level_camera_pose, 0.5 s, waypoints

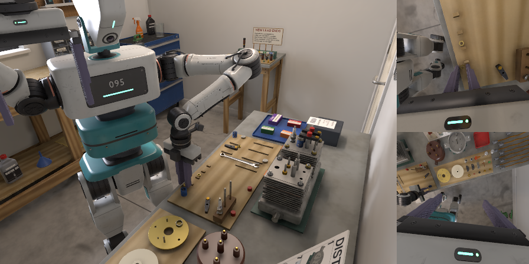R -289 192 448, 0 100 0, -84 0 -55, 128. L -77 624 718, 0 100 0, 79 0 -61, 21. Base. Camera 652, -2 50 87, 100 5 0
R428548362500600500416500445128 L481656430500600500579500439021 B500500500

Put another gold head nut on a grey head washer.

L481657429500600500579500439000
